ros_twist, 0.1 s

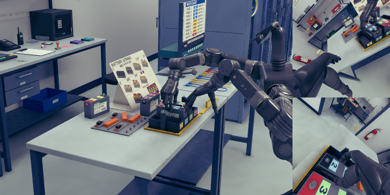R 538 65 98, -2 -3 -100, 27 96 -4, 52, tips 15 14 124, 24 81 126, 7 81 125, -10 41 64, -22 40 57. L 368 371 203, 0 0 -100, -99 17 0, 96, tips 15 12 123, 21 -106 124, 4 -106 125, -13 -107 122, -28 -104 102. Base. Camera 286 2010 792, 18 -93 -31, -98 -20 0

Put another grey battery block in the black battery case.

right_twist: {linear: {x: 0.002, y: 0.002, z: 0.051}, angular: {x: 0.00, y: 0.00, z: 0.00}}
right_gripper: {position: 0.055}
right_thumb: {thumb_x: 0.000, thumb_y: 0.000, thumb_z: 0.000}
right_index: {index_x: 0.000, index_y: 0.000, index_z: 0.000}
right_middle: {middle_x: 0.000, middle_y: 0.000, middle_z: 0.000}
right_ring: {ring_x: 0.000, ring_y: 0.000, ring_z: 0.000}
right_little: {little_x: 0.000, little_y: 0.000, little_z: 0.000}
left_twist: {linear: {x: 0.000, y: 0.000, z: 0.000}, angular: {x: 0.00, y: 0.00, z: 0.00}}
left_gripper: {position: 0.096}
left_thumb: {thumb_x: 0.000, thumb_y: 0.000, thumb_z: 0.000}
left_index: {index_x: 0.000, index_y: 0.000, index_z: 0.000}
left_middle: {middle_x: 0.000, middle_y: 0.000, middle_z: 0.000}
left_ring: {ring_x: 0.000, ring_y: 0.000, ring_z: 0.000}
left_little: {little_x: 0.000, little_y: 0.000, little_z: 0.000}
cmd_vel: {linear: {x: 0.000, y: 0.000}, angular: {z: 0.00}}
